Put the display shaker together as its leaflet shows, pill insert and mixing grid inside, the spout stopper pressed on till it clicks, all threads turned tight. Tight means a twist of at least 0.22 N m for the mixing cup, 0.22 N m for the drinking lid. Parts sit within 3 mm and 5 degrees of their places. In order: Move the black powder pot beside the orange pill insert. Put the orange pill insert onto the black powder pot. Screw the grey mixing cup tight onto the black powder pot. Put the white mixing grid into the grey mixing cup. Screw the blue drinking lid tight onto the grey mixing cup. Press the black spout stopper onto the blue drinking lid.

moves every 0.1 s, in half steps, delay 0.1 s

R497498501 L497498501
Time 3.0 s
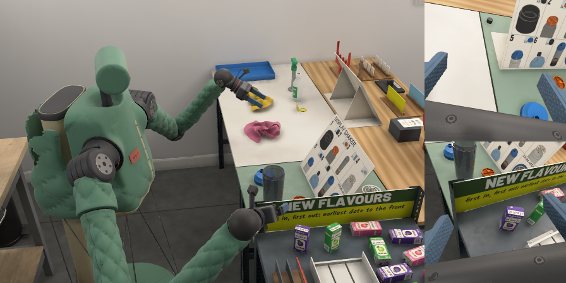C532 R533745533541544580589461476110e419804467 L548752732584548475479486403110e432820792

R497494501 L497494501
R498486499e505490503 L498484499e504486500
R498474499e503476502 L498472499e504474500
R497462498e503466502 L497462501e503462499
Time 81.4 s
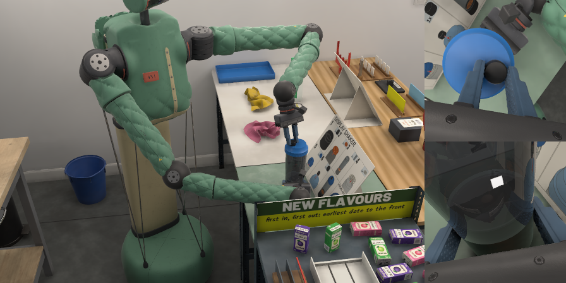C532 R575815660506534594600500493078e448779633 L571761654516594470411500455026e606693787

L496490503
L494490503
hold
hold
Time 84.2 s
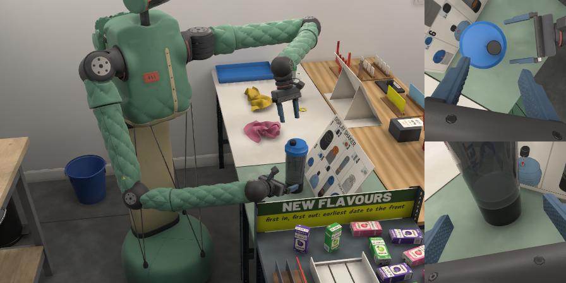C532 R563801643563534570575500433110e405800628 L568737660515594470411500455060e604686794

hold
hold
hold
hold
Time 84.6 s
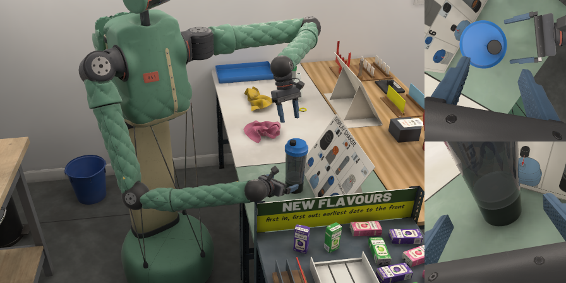C532 R563801643563534570575500433110e405800628 L567737660515594470411500455060e604686794

hold
hold
hold
hold
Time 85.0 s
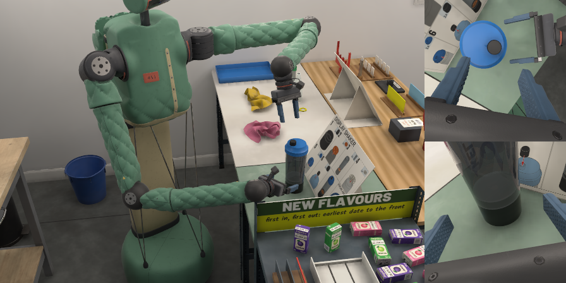C532 R563801643563534570575500433110e405800628 L568737660515594470411500455060e604686794

done
